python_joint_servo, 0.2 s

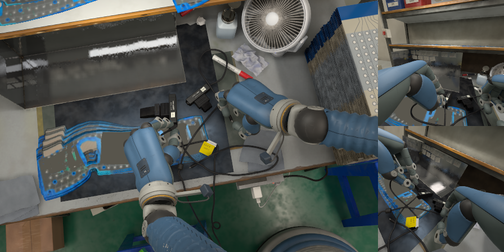R joints 118 -18 46 66 110 27 -117, 725 321 71, -5 18 -98, 91 41 3, 8, tips 29 50 176, 32 99 179, 11 70 119, -19 65 106. L joints 143 13 -30 117 -45 46 66, 714 508 127, 47 -38 -80, -82 -52 -23, 0, tips 26 -59 198, 30 -88 200, 11 -72 101, -19 -69 90. Torso joints 97. Camera 495 495 1066, 23 -4 -97, -18 -98 0
right.servo_j([2.062, -0.317, 0.810, 1.160, 1.920, 0.475, -2.041])
right.gripper.move(0.008)
right.move_thumb(0.029, 0.050, 0.176)
right.move_index(0.032, 0.099, 0.179)
right.move_middle(0.011, 0.070, 0.119)
right.move_ring(-0.019, 0.065, 0.106)
left.servo_j([2.492, 0.225, -0.523, 2.048, -0.787, 0.811, 1.160])
left.gripper.move(0.000)
left.move_thumb(0.026, -0.059, 0.198)
left.move_index(0.030, -0.088, 0.200)
left.move_middle(0.011, -0.072, 0.101)
left.move_ring(-0.019, -0.069, 0.090)
torso.move(0.097)

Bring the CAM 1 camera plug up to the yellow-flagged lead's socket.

right.servo_j([2.232, -0.438, 0.730, 1.308, 1.795, 0.464, -1.617])
right.gripper.move(0.009)
right.move_thumb(0.030, 0.050, 0.176)
right.move_middle(0.010, 0.070, 0.120)
right.move_ring(-0.019, 0.065, 0.107)
left.servo_j([2.491, 0.222, -0.522, 2.048, -0.782, 0.810, 1.159])
left.move_thumb(0.033, -0.086, 0.189)
left.move_index(0.035, -0.063, 0.190)
left.move_middle(0.011, -0.071, 0.102)
left.move_ring(-0.018, -0.068, 0.090)
